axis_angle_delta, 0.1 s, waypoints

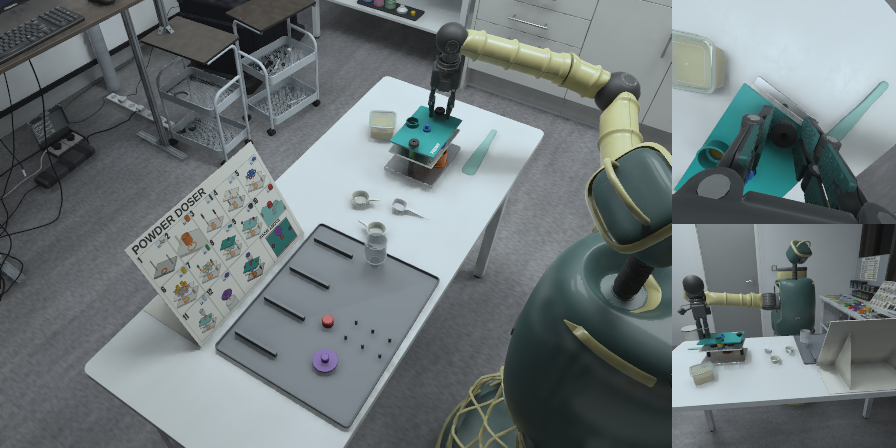R 666 -534 143, 1 1 -100, -93 -37 -1, 35. Base. Camera 160 798 1185, 37 -55 -75, -84 -55 -1

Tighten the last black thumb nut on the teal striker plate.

position: 0.0 0.0 0.1; rotation: -0.01 0.00 1.00 47.7
base: 0.0 0.0 0.1
